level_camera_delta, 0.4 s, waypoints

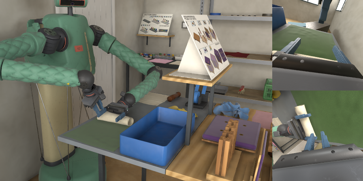R -176 474 1242, 25 87 43, -43 50 -75, 22. L -141 540 1306, -49 18 -85, -87 0 50, 110. Base. Camera 1385, 1 28 96, 100 -2 0

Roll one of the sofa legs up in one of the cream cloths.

R500500500 L507481511499500500500 B500500500
